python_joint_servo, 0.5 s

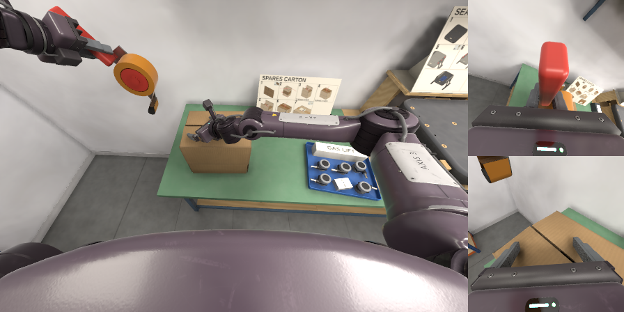R joints 78 22 -98 97 -21 -31 91, 567 135 1015, 59 59 -55, 73 -68 6, 110. L joints 127 81 -102 102 -57 8 -49, 600 363 1277, 76 -30 -57, 0 -88 47, 22. Torso joints 791. Base. Head 0 57. Camera 125 2 1488, 54 0 -84, 0 -100 0
right.servo_j([1.361, 0.389, -1.709, 1.692, -0.360, -0.540, 1.595])
right.gripper.move(0.110)
left.servo_j([2.215, 1.416, -1.786, 1.781, -0.987, 0.147, -0.852])
left.gripper.move(0.022)
torso.move(0.791)
base.move(0.000, 0.000, 0.000)
head.move(-0.001, 1.000)

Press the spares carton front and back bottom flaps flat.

right.servo_j([1.312, 0.368, -1.755, 1.690, -0.241, -0.663, 1.601])
right.gripper.move(0.109)
left.servo_j([2.210, 1.415, -1.787, 1.776, -0.979, 0.151, -0.850])
left.gripper.move(0.001)
torso.move(0.792)
